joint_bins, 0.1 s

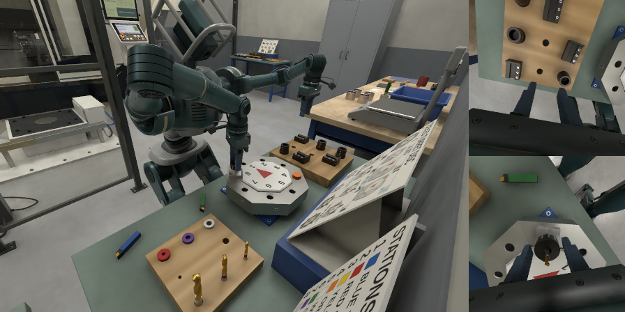R joints 125 24 -117 127 -69 64 36, 310 -68 934, 0 0 -100, -82 58 0, 50. L joints 100 70 -75 111 102 -111 35, 387 337 1038, 0 0 -100, -14 -99 0, 36. Torso joints 335. Base. Camera 687 -593 1350, -51 69 -51, 79 61 4

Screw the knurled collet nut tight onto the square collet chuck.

123 131 133 128 125 133 85 117 128 128 128 128 128 128 128 84 128 128 128 128
